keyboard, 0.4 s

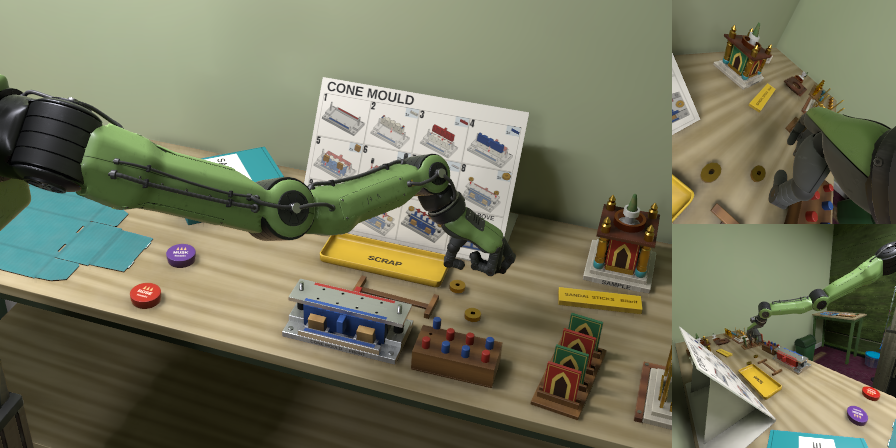R 254 1074 1384, -1 100 -1, 98 1 -21, 27, tips 16 18 107, 16 76 107, 6 44 74, -10 40 66. Base. Camera 1180, 0 57 82, 100 -1 0

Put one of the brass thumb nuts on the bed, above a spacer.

> f40 x1
